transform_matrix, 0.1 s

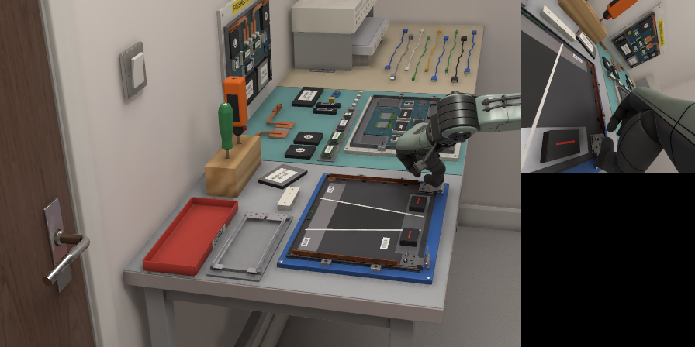R 363 -223 29, -31 -27 -91, 42 -90 13, 4, tips 22 40 129, 24 73 130, 8 53 90, -13 48 80. Base. Camera 883 1237 753, -11 -90 -42, -99 14 -5
matrix: 0.854 0.419 -0.307 0.363 0.343 -0.899 -0.273 -0.223 -0.391 0.128 -0.912 0.029; gripper: 0.004; thumb: 0.022 0.040 0.129; index: 0.024 0.073 0.130; middle: 0.008 0.053 0.090; ring: -0.013 0.048 0.080
base: 0.000 0.000 0.000

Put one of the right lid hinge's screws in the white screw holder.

matrix: 0.855 0.419 -0.305 0.363 0.344 -0.899 -0.270 -0.223 -0.387 0.126 -0.913 0.021; index: 0.023 0.073 0.131; ring: -0.014 0.048 0.079
